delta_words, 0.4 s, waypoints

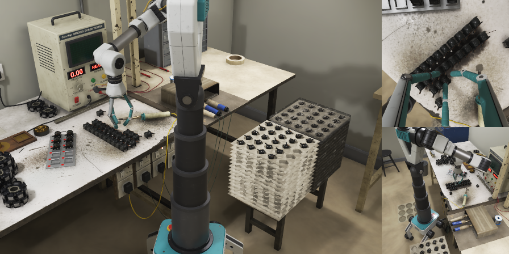R -312 960 1661, 0 100 0, 38 0 92, 32, tips 0 -22 200, 19 11 199, -19 11 200. Base. Camera 1785, 0 51 86, 100 0 0

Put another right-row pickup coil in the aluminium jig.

R right 16 away 8 ccw 10 open 1t500500500i500500500m500500500 B500500500
